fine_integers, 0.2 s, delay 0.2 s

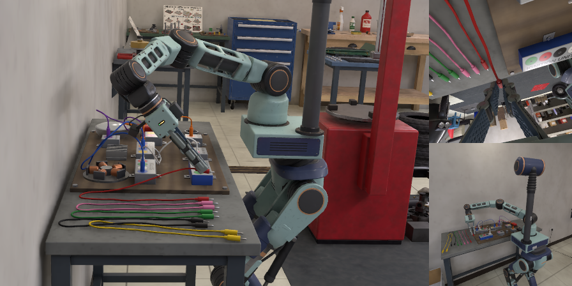R 293 481 90, -65 0 -76, -3 -100 2, 10. Base. Camera 440 2002 548, -12 -96 -25, -99 11 5
29304,48112,9007,29359,-599,-10814,1036,0,0,0

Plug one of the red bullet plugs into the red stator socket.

30150,46630,17236,30032,-1797,-7320,0,-10,-9,-1
